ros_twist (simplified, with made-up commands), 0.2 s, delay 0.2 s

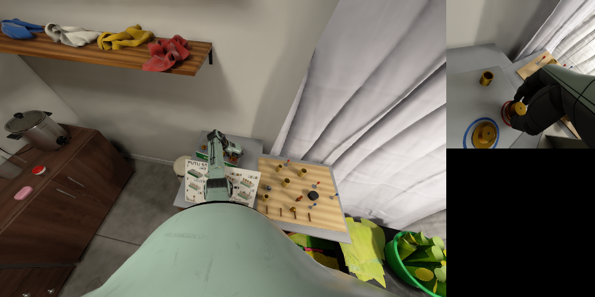R 691 -97 892, 0 0 -100, 6 -100 0, 32, tips 18 31 149, 30 80 150, 7 84 150, -13 52 68. Base. Camera 105 30 1767, 59 -6 -80, -7 -100 2

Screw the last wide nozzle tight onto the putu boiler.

twist: {linear: {x: -0.004, y: 0.001, z: 0.001}, angular: {x: -0.02, y: 0.00, z: 1.29}}
gripper: {position: 0.043}
thumb: {thumb_x: 0.002, thumb_y: 0.005, thumb_z: 0.000}
index: {index_x: 0.000, index_y: 0.000, index_z: 0.000}
middle: {middle_x: 0.005, middle_y: -0.008, middle_z: 0.000}
ring: {ring_x: 0.000, ring_y: -0.008, ring_z: 0.026}
cmd_vel: {linear: {x: 0.000, y: 0.000}, angular: {z: 0.00}}
